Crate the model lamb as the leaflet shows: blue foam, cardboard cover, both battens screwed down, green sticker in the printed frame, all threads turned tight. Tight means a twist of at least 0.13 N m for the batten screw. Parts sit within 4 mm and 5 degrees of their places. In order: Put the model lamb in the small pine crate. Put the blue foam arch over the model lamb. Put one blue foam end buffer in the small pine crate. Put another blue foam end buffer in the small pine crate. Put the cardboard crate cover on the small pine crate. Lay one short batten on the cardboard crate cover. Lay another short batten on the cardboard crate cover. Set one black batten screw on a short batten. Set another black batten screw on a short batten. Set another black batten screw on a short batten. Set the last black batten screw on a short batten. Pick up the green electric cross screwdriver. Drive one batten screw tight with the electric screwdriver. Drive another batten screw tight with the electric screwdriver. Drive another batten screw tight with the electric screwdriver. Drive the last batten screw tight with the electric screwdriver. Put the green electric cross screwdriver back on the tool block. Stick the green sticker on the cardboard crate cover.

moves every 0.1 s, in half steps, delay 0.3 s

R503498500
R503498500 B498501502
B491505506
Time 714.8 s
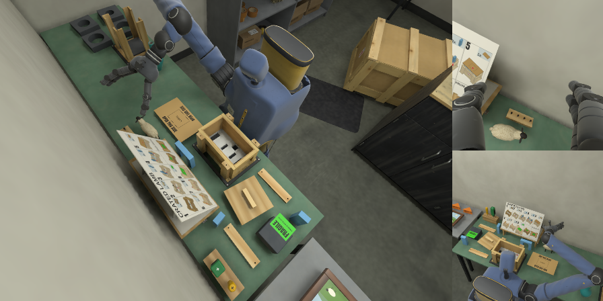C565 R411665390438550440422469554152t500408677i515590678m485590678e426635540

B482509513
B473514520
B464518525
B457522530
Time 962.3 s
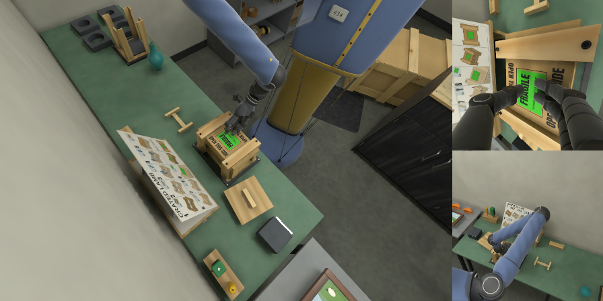C565 R520710380455582465565557550019t500482676i515523680m485524681e475573426

Rm500498499
R504494501t500496500i500503499m500503499
R501476504t500487500i500512499m500512499
R499456507t500481500i500518500m500518500e489466531
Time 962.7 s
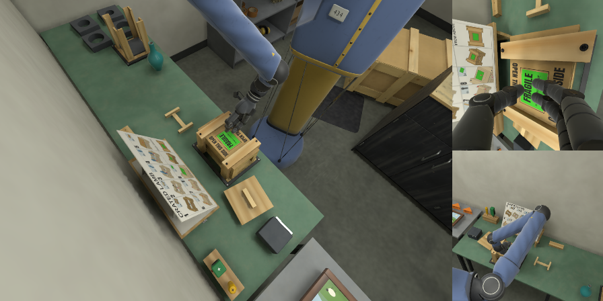C565 R520706380455582465565557550013t500482676i515517679m485518679e475570427

R496438510t500485500e500428528
R497430511e506414531
R497426511e498428545
R496432513e488448555
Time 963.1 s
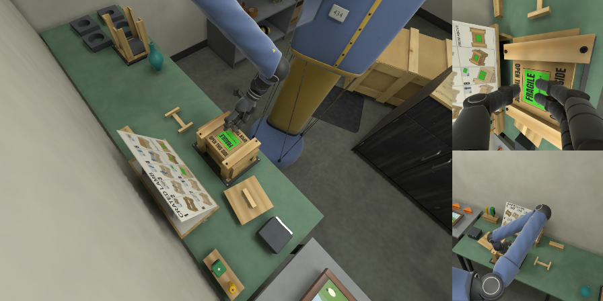C565 R519702381455582465565557550033t500471677i515527678m485527678e475566429

R494438509e486460551
R496452507e489470543
R499474504e493486527
hold
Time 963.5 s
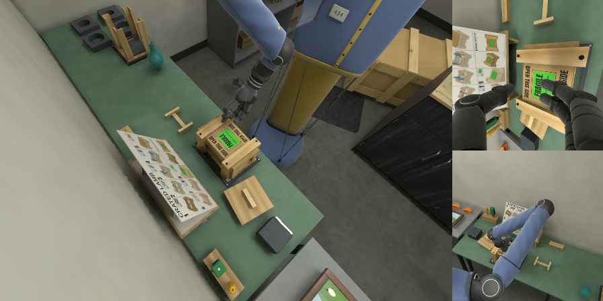C565 R518687383455582465565557550049t500463677i515535678m485535678e476549436

hold
hold
R504496501
hold
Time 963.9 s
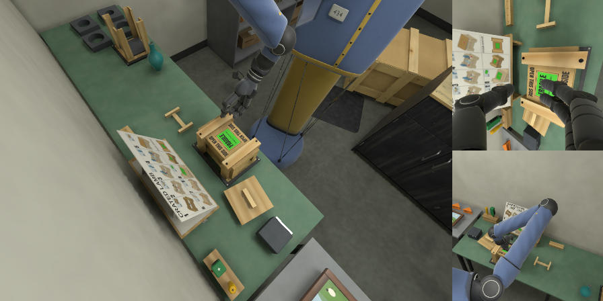C565 R517681384455582465565557550050t500463677i515535678m485535678e476545440

hold
hold
hold
hold
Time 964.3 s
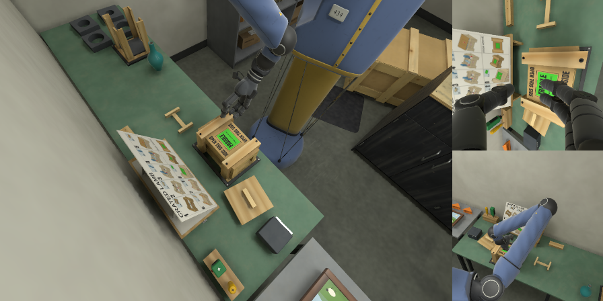C565 R517681384454582465565557550050t500463677i515535678m485535678e476544440

hold
hold
hold
hold
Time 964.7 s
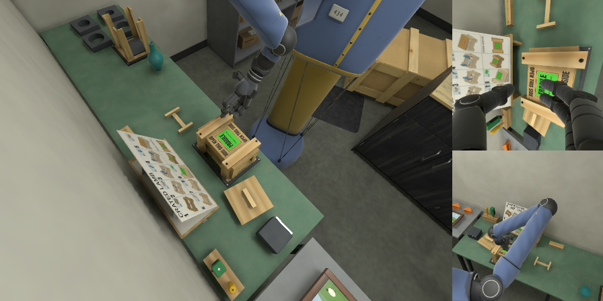C565 R517681384454582465565557550050t500463677i515535678m485535678e476544440

hold
hold
hold
hold
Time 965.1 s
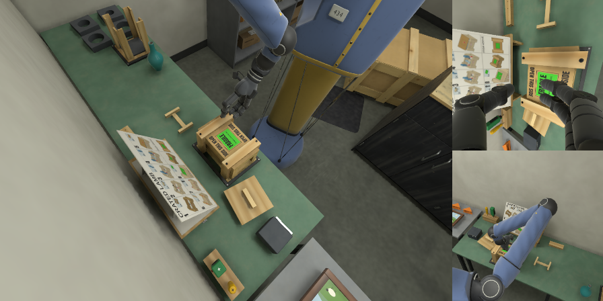C565 R517681384454582465565557550050t500463677i515535678m485535678e476544440

done
